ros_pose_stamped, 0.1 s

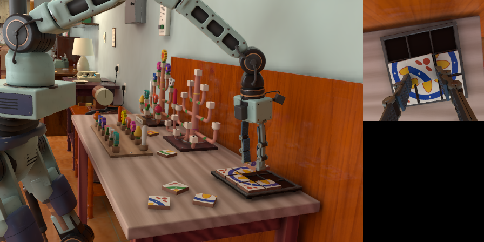R 689 -6 77, 12 10 -99, 58 -81 -1, 51. Camera 569 -1005 379, -9 98 -20, 99 10 6
pose: {position: {x: 0.6888, y: -0.0055, z: 0.0774}, orientation: {x: -0.950, y: -0.303, z: -0.072, w: 0.029}}
gripper: {position: 0.0507}

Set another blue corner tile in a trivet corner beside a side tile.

pose: {position: {x: 0.7392, y: -0.0206, z: 0.0734}, orientation: {x: -0.957, y: -0.278, z: -0.082, w: 0.024}}
gripper: {position: 0.0448}
